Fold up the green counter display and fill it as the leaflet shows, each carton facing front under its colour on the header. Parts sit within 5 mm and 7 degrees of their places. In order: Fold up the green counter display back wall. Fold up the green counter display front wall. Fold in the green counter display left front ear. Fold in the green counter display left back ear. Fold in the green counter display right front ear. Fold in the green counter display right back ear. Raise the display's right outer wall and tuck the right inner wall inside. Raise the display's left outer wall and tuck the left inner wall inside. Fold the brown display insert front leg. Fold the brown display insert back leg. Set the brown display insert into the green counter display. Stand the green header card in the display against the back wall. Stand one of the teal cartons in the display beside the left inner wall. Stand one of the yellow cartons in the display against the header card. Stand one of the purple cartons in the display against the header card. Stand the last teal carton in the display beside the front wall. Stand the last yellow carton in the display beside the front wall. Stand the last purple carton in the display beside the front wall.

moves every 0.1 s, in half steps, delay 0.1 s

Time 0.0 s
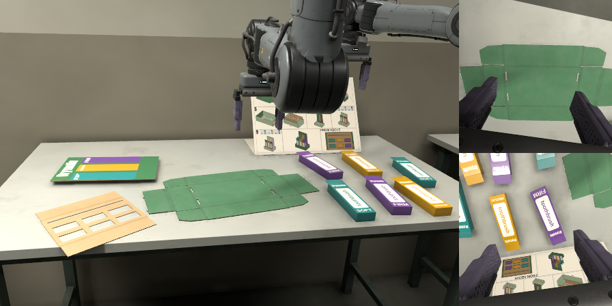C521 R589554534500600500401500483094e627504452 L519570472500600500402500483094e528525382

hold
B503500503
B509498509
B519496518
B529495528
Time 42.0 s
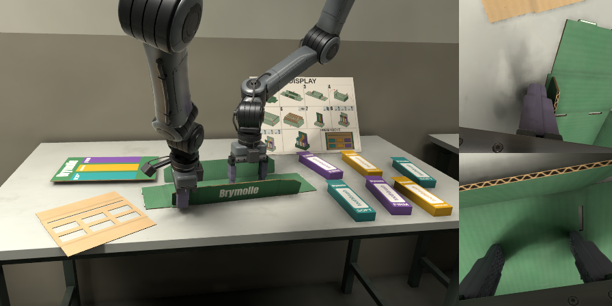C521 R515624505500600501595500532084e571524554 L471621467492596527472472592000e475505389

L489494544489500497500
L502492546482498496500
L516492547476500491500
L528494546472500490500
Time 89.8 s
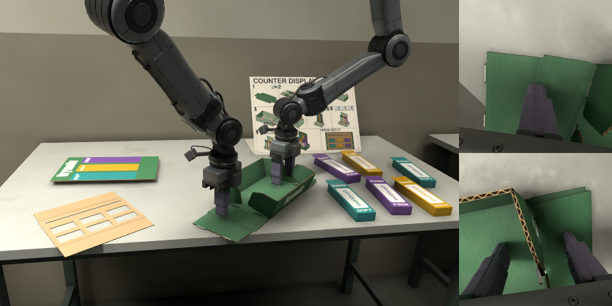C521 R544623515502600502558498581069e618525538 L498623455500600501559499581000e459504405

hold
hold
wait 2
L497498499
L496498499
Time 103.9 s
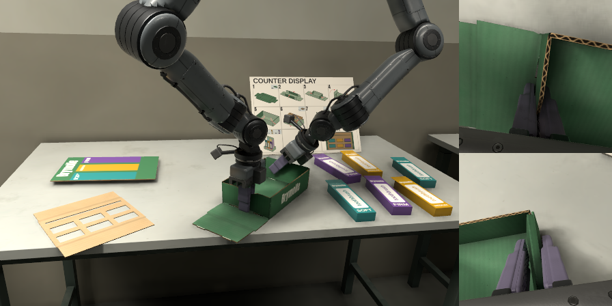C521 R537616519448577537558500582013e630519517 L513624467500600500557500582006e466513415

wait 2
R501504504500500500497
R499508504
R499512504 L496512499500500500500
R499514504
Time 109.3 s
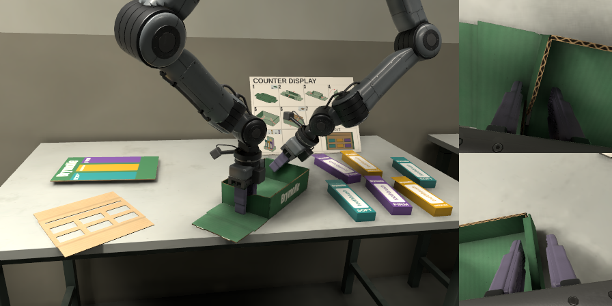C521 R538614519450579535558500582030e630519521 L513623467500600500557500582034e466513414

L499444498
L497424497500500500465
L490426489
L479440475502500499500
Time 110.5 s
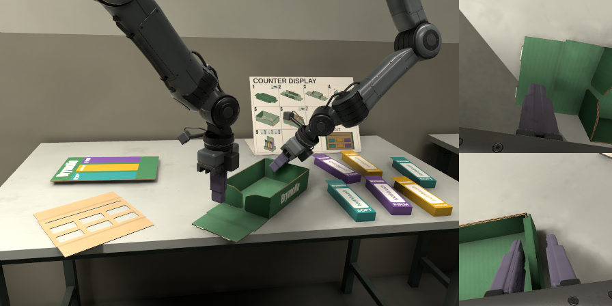C521 R538614519450579535558500582030e630519521 L493608441502600502557497582000e455488390

L480566479499502503500
L497564499497502503500
L504540507497500503500
hold
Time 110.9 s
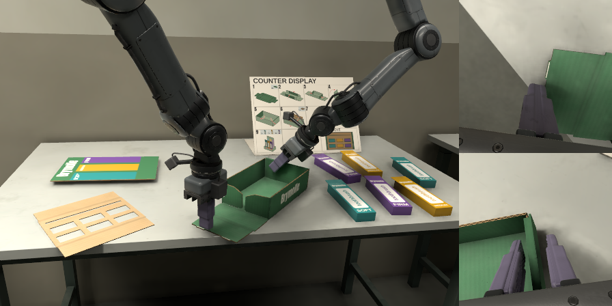C521 R538614519450579535558500582030e630519521 L490622437501600501558499581000e458495394

L499500498
hold
hold
hold
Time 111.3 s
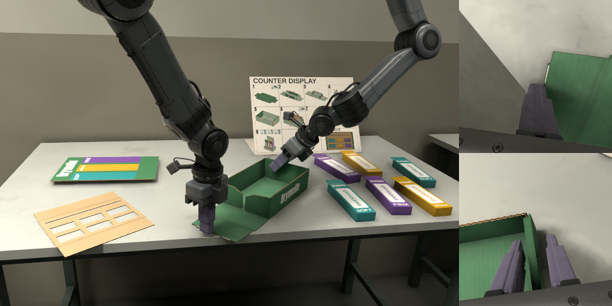C521 R538614519450579535558500582030e630519521 L490623437500600500558500582000e458495394

L502500499
hold
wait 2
R503482495492498488500e508500518
R509462491484498476500e511498534
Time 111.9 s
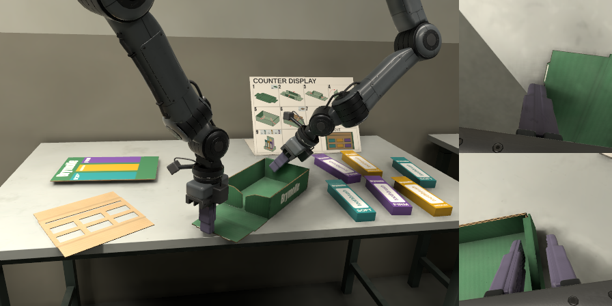C521 R538614519451580535557500582030e631519523 L490623437500600500558500582000e458495394

R514456491482500472500e506500538
R517462488480500471500e499502536
R516470486479500469500e490506535
R514476485480500471540e481510532
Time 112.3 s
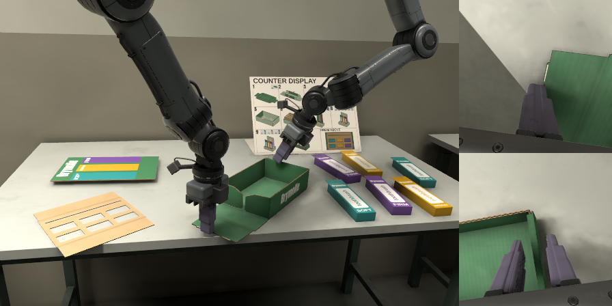C521 R541605516469593521557500582030e631519531 L490623437500600500558500582000e458495394

R492488469484500478500e458520525
R470498453488500483500e434530516
R461502439491500484500e423532509
R468508435491500484500e429526501
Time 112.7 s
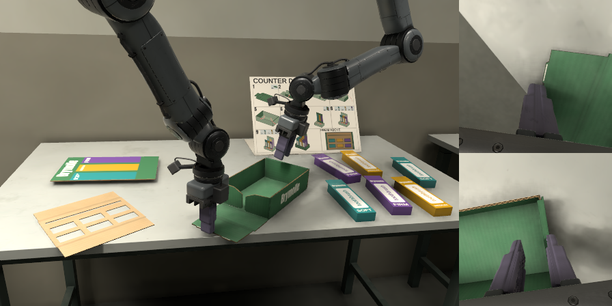C521 R538603508484598511557500582030e619525535 L490623437500600500558500582000e458495394

R480528447491500486500e458514482
R489550468489500487500e484506465
R498568482489500485500e494502456
R501572491489500487500e491500459
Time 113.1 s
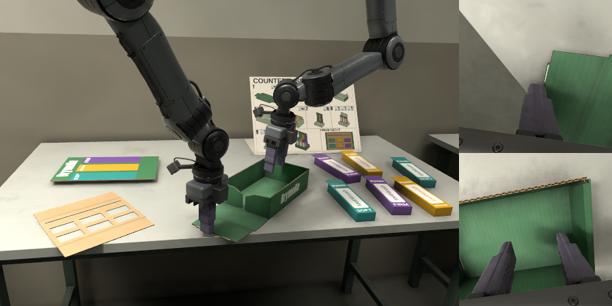C521 R534610499496600504557499582068e612527529 L490623437500600500558500582000e458495394

R503560495
R504544499497500499500
R502528499
R500516500
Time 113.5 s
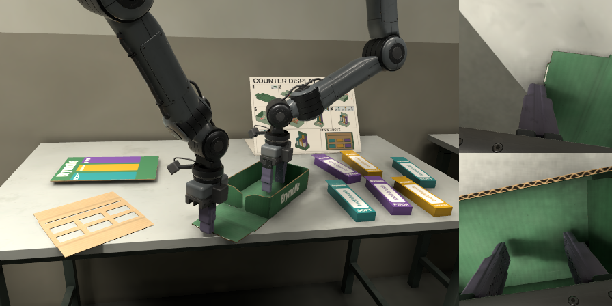C521 R535623498500600500557500582070e609527524 L490623437500600500558500582000e458495394

R498512501
R500510500
R500510500
R500512500 L499502498
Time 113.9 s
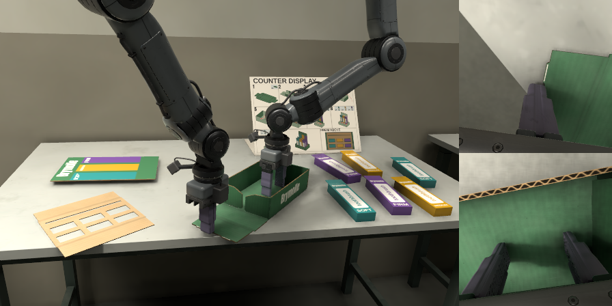C521 R534624498500600500557500582070e609527524 L490623437500600500558500582000e458495394

L501508496
L499514492500498500500
L501512496
L503506503
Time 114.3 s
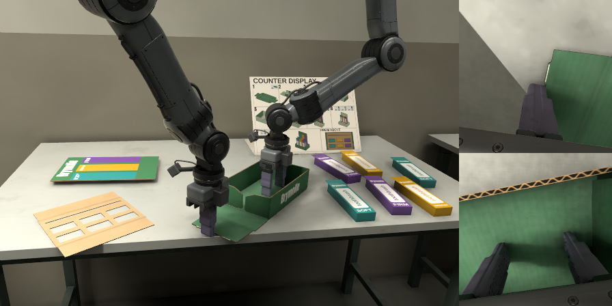C521 R534624498500600500557500582070e609527524 L490625436500600500557500582000e458496395

L505504509
L508504512
L511504515
L513504519
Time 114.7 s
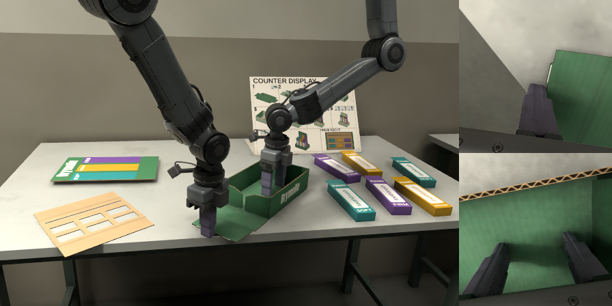C521 R534624498500600500557500582070e609527524 L490625437499600499557501582000e459497395

L512500517507500496500
L512496517514500491500
L513492519520500485500
L513486519524500484500
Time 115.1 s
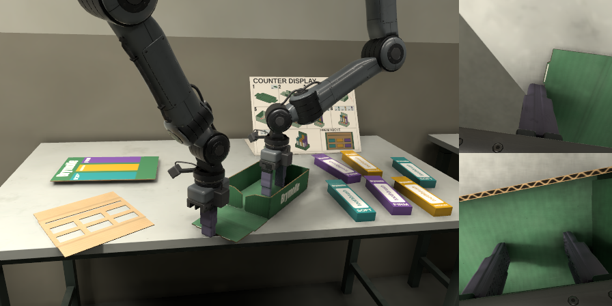C521 R534624498500600500557500582070e609527524 L491624437503600504557495582000e458495394

R501500502500500500500 L496502495495500504500
hold
L499504503
hold
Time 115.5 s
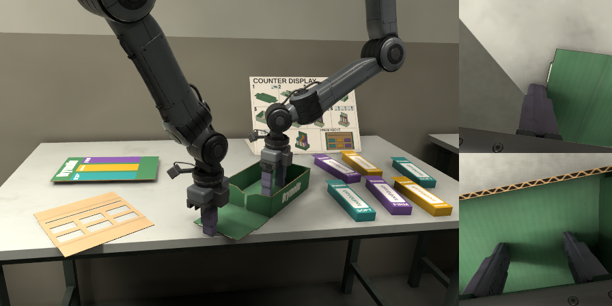C521 R535624498501600501557499582070e609527524 L492624438503600505557494582000e458495394

hold
R501506502 L500490500
R501512502 L500478500
L498464494
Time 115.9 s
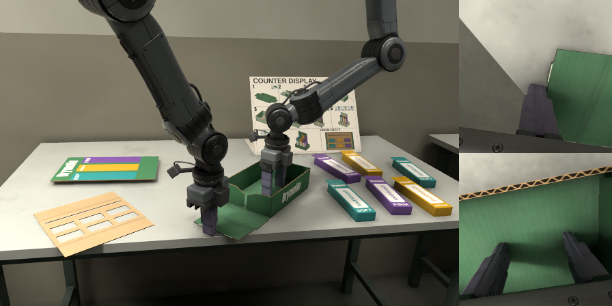C521 R535624498500600500557500582070e609527524 L491623438503600504557494582000e458494393

L499454490499500503500
L493466485
L487486487498500501500
L489496493
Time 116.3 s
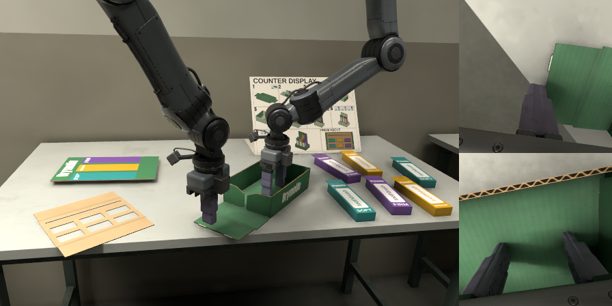C521 R535624498500600500557500582070e609527524 L490615436502600504557496582000e456488389

hold
hold
hold
L501504502
L501530504497500503500
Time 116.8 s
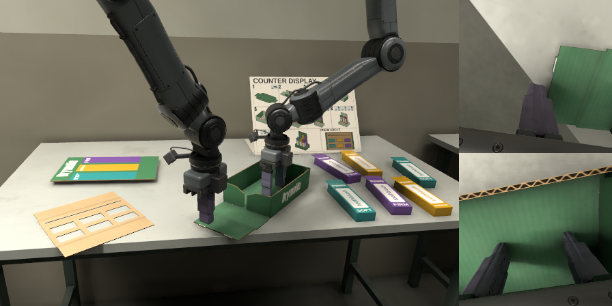C521 R535624498500600500557500582070e609527524 L490615435502600503557496582000e456488389

L504552505493500504500
L504546507
L502526506
L501512504
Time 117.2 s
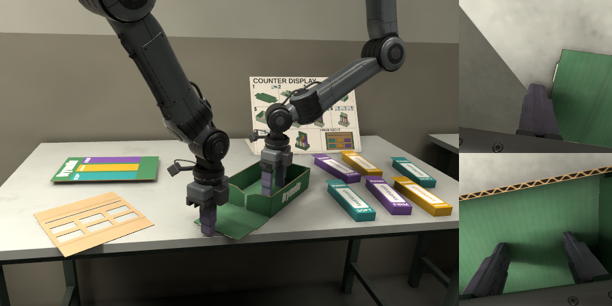C521 R535624498500600500557500582070e609527524 L491624437500600500557500582000e459496394

L504506505
L505502509
L508502512
L512504517
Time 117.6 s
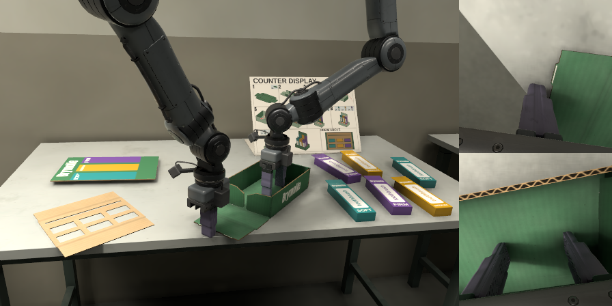C521 R535624498500600500557500582070e609527524 L491625438500600500557500582000e459497395

L509502514502500499500
L509500516507500496500
L508496510510500492500
L508490510517500488500
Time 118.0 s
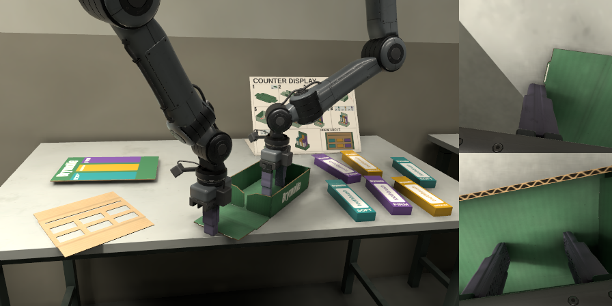C521 R535624498501600500557499582070e609527524 L492624439502600503557497582000e459497395

L508486512524500484500
L508484510526500483500
L508480512527500480500
L509478514529500480500
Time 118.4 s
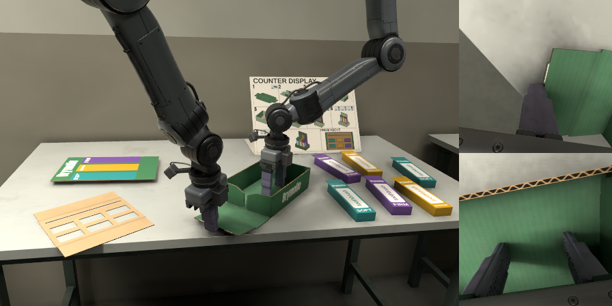C521 R534624498500600500557500582069e609527524 L493621440514597520555476580000e458491390

L511476515529500480500
L513474519524500484500
L516476522515500489500
L516482522502500499500
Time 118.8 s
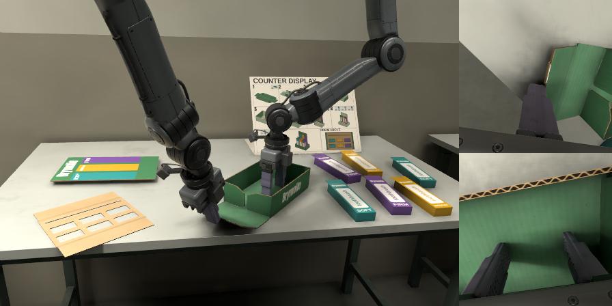C521 R534624498500600500557499582069e609527524 L494616442524591535551458575000e457487387

L516490522486500509500
L516498522478500516500
L512502517475500519500
R501512502 L508502510483500512500
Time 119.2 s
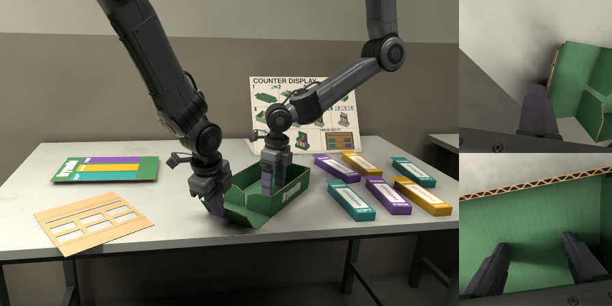C521 R534624498500600500557499582069e609527524 L497615445514597521555474580000e457490389

hold
hold
L504500505488500508500
L508496510476500516500e498528532
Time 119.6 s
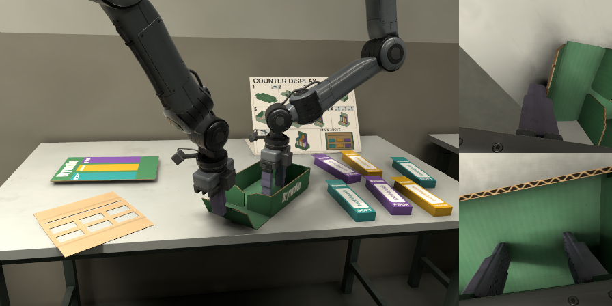C521 R534624498501600500557499582069e609527524 L497615445510598515556482581000e458491391

L512494517474500517500
L512494517479500513500
L513488519490500508500
L510482518
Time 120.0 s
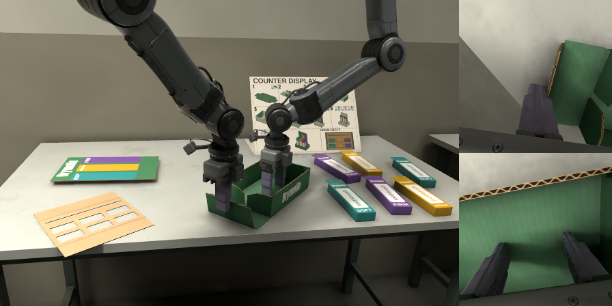C521 R534624498500600500557500582069e609527524 L500613449500600501557499582000e458497397

L509480514
L506482511503500497522
L504484507510500492500
L501482504518500490540
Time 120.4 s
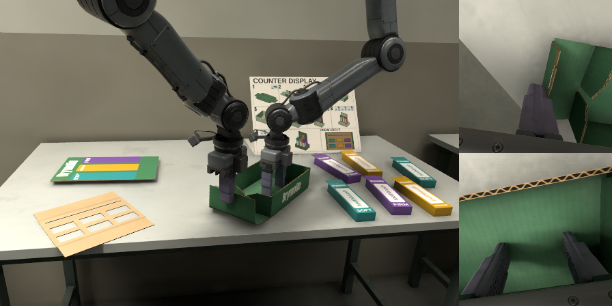C521 R534624498500600500557500582069e609527524 L501609451503600504557495582000e457495396

L505484509525502487500
L513488519532502487540
L521494533537502490540
L526498540538502494521
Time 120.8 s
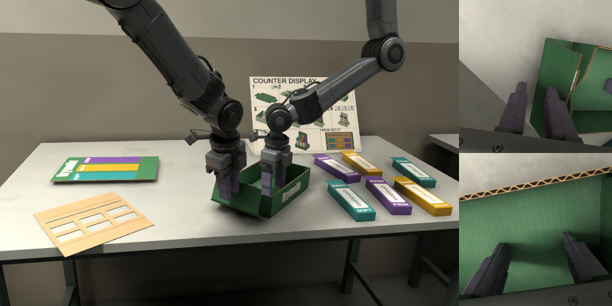C521 R534624498500600500557500582069e609527524 L504606456511596526556472578039e457490390

L528504546537504498500
L530510547537504503487
L529510543530504507500
L525504538521502512500
